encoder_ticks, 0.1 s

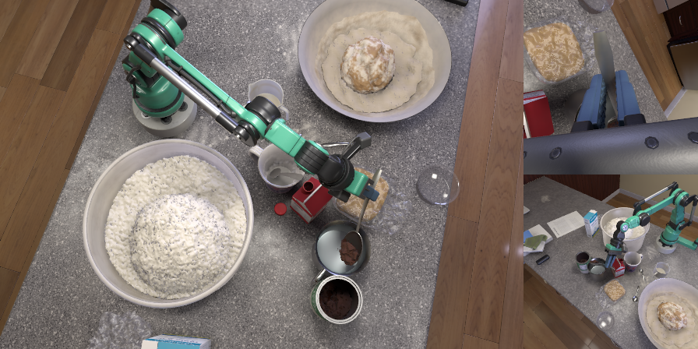R joints 23 27 100 22 56 79, 470 -140 212, 64 7 -77, 73 -35 58, 10. Camera 341 -372 959, -8 28 -96, 96 27 0
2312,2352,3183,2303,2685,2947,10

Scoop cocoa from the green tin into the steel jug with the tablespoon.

2326,2321,3205,2377,2715,2893,0
